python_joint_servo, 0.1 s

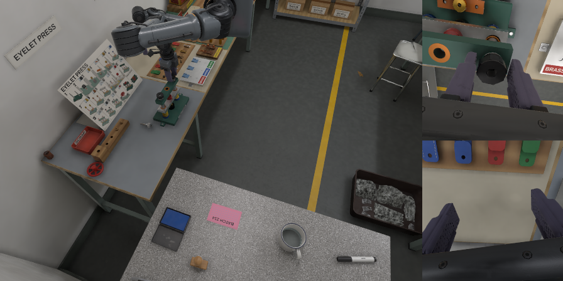R joints 18 -7 -7 91 -13 -111 21, 517 -138 935, 0 0 -100, 0 100 0, 94. L joints 98 36 -118 136 -69 -12 -10, 295 161 990, 0 0 -100, -27 -96 0, 42. Torso joints 514. Base. Camera -63 1172 1919, 9 -55 -83, -99 -12 -4
right.servo_j([0.317, -0.124, -0.120, 1.595, -0.225, -1.934, 0.363])
right.gripper.move(0.094)
left.servo_j([1.706, 0.630, -2.055, 2.372, -1.205, -0.206, -0.169])
left.gripper.move(0.042)
torso.move(0.514)
base.move(0.000, 0.000, 0.000)

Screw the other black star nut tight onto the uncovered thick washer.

right.servo_j([0.318, -0.124, -0.120, 1.596, -0.225, -1.935, 0.363])
left.servo_j([1.686, 0.639, -2.030, 2.371, -1.226, -0.208, 0.274])
